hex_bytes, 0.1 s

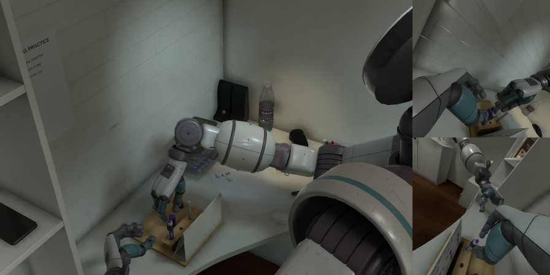R -137 1034 1043, -3 100 -2, -63 -3 -77, 12, tips 22 35 152, 23 81 154, 9 54 85. L -205 1026 943, 60 32 73, 77 2 -64, 28, tips 21 -34 153, 34 -82 155, 9 -82 155. Base. Camera 1177, -2 59 81, 100 3 0

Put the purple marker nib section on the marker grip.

78E75779982A8157FCDB07FF7FC80D8008008008007FF80C800800800800800800C36800800800800800800800800800800800800
